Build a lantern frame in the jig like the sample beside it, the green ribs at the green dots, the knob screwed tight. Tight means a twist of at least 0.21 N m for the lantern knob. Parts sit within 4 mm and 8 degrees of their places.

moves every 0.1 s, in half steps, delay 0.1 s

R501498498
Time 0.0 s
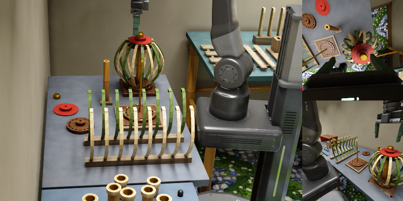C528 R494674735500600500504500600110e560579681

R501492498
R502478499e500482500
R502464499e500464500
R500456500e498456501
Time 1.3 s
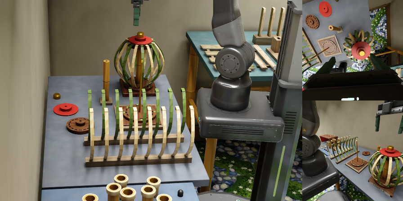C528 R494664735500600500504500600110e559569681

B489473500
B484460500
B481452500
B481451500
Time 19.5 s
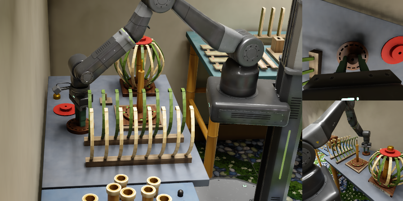C528 R445742659500600500453500589033e510617665

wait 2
R502484501
R502466501500498500500
R510440506500490500500
R519416509500482500500
R531398516500478500500
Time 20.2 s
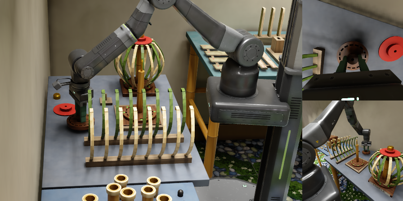C528 R446735659500600500451500587033e513613666

R546390523500476500500
R553388527500474500500
R558388530499474498500
R558390530499474498500
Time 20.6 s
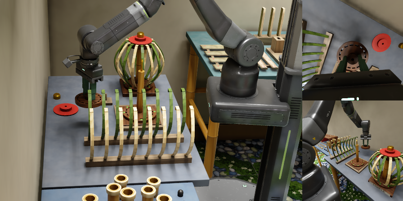C528 R454713663499600500436499577033e526596672

R560392529500474500500
R564396528502470499500
R572400530501466498500
R583412531499464498500
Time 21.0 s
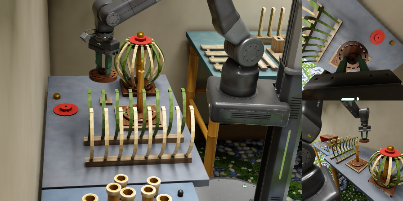C528 R467690669499600500422499562033e545581679

R594426534500462500500
R605448534500462500500
R604468532502466499500
R586494526501474498500
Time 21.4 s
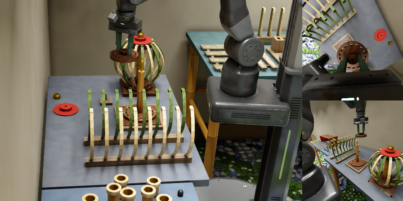C528 R486674676499600500408499538033e567570687

R562512520499482498500
R532522512
R511524503500498500500
R502516499
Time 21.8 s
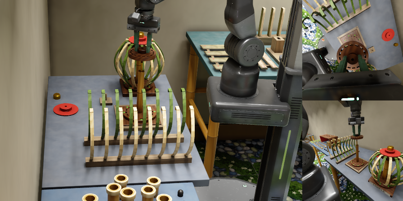C528 R500675680499600500403500525033e578567691

hold
hold
hold
R501500502
R500502500
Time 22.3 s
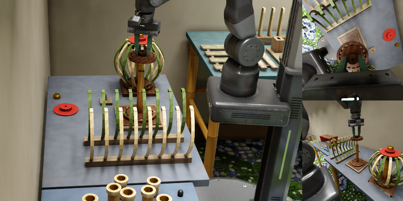C528 R500678680500600500403500525033e576567690

R500504500
R502506499
R502508501
R502510501
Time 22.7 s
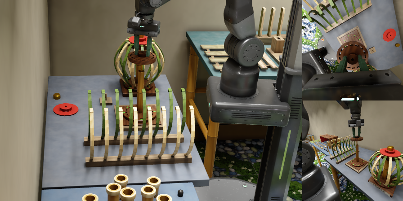C528 R500679680500600500403500525033e576568690

R501510502
R501508502
R502506499
R502504501
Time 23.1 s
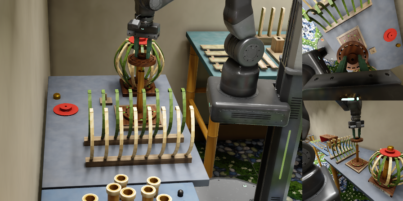C528 R500681680500600500403500525033e575568690

R502504501
R501504502
R500506500
R501498502
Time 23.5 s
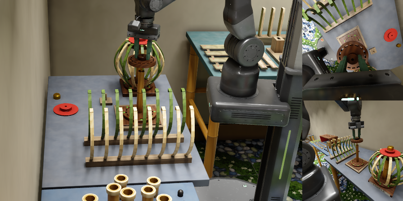C528 R500682680499600500403500525033e574568690

hold
hold
R502500499
hold
hold
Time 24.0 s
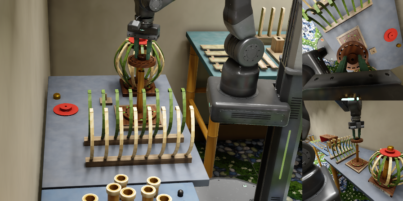C528 R500682680500600500403500525033e574568690

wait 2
R501500498
R502500499
R502500501
R503500503
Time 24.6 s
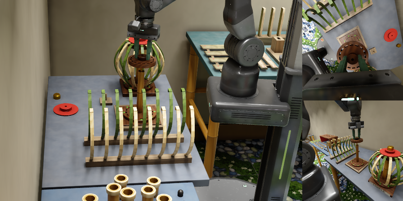C528 R500682680500600500403500525033e574568689

R502500506
R499500504
R499502502
R498502499
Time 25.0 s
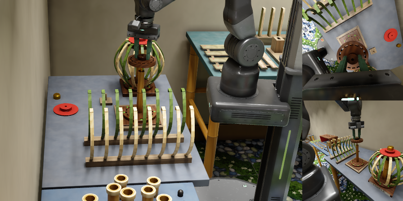C528 R500682680500600500403500525033e574568690

hold
R501502498
R503502497
R504504499
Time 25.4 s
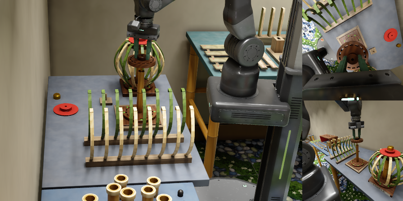C528 R500682680500600500403500525033e574568689

R501504502
R501504502
R501504502
R502506501
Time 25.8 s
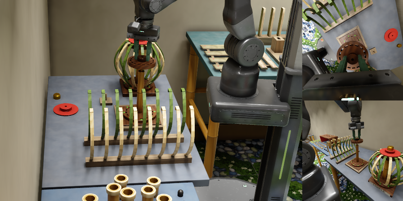C528 R500683680500600500403500525033e573568689

R502506501
R502508499
R501510502
R501510502
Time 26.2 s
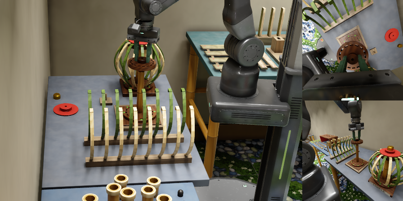C528 R500685680500600500403500525033e572568689

R502508501
R502508499
R502508499
R501510502
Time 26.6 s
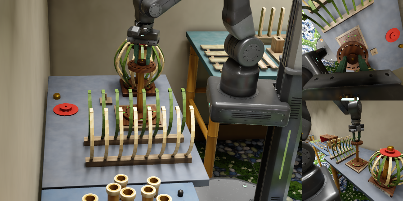C528 R500687680500600500403500525033e571569688

R501510502
R501508502
R502508499
R502506499
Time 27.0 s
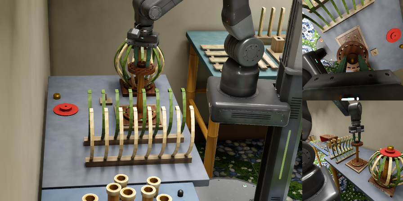C528 R500689680500600500403500525033e569569688

R502504501
R501502502
hold
hold
R502500499500500500514
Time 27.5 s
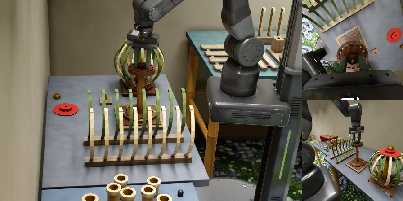C528 R500690680500600500403500525033e568570687

hold
hold
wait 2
R501500502
hold
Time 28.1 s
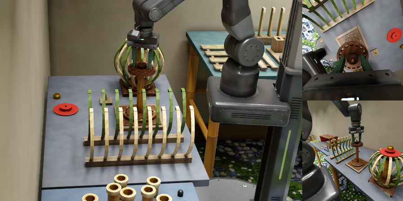C528 R500690680500600500403500525047e568570687

R501488502
R502472499
R503458497500498500500
R507454494500494500477
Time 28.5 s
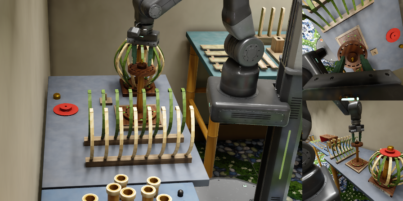C528 R500687680500600500403500525047e570569688

R520464474500490500500
R537478444502484499500
R552492417502480499500
R564500400502478499500
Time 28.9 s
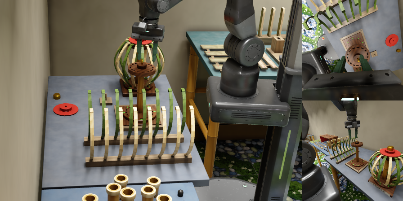C528 R505680671500600501401499516032e577567689

R568504392502478499500
R569506388502478499500
R572514391502480499500
R573522397502482499500
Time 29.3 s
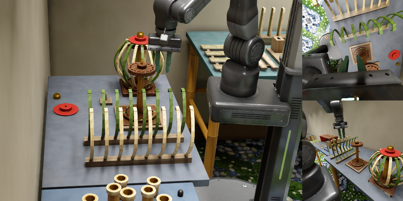C528 R519681648499600503400499500024e583567685

R574542407501484498500
R571560418499488498500
R557566445499490498500
R540562472499492498500
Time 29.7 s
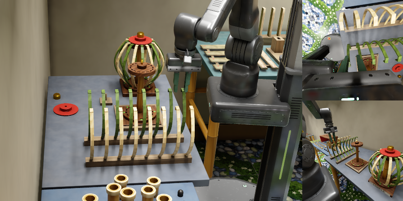C528 R535691629499600505401499489024e583569675

R518556499
R503550518498498501500
R496542524
R498532521500500500476
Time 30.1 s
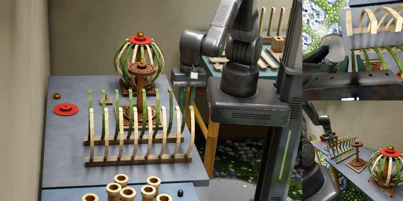C528 R538703629499600505401500486024e580571667

R499520513
hold
hold
hold
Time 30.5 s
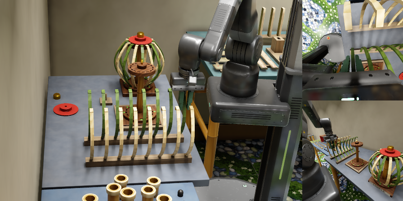C528 R538707631499600505401500486010e578573664

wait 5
R499500502
hold
hold
hold
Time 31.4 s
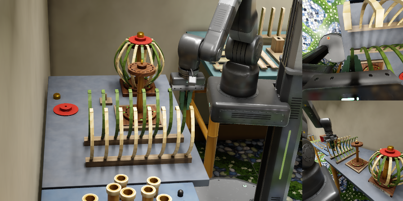C528 R538707631499600505401500486010e577573664

R501486502
R501472502
R501460502498502501500
R499458504500508500500
R500466506500528500500
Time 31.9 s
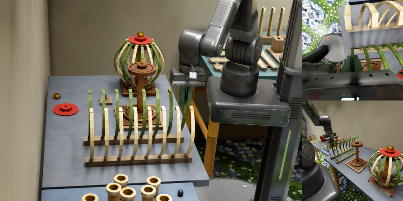C528 R537702631499600505401500486010e580571668

R498478509499550502500
R496484522499572504500
R494484537499588504500
R491488550497596505500
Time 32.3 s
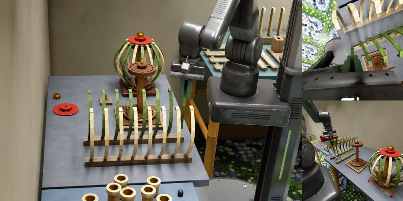C528 R537696633499600505402498521010e582569674

R488492563497598505500
R486496570499598502500
R483500575499598502500
R482500578499598504500
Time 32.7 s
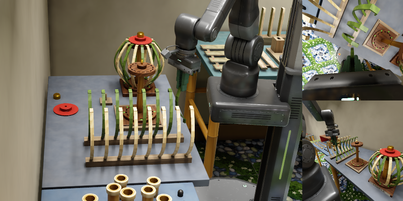C528 R535694646499600504441497580010e584567681

R482500579497598505500
R482500579497598503500
R482500579499598502500
R480500580499598502500
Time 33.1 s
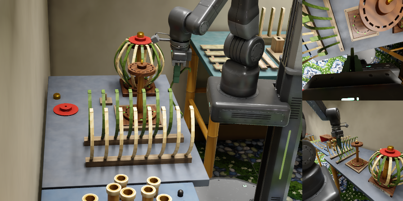C528 R531694662499600502510498599010e586566688

R479500581499598502500
R480500584499598502500
R478502585501598502500
R478504585500598500500
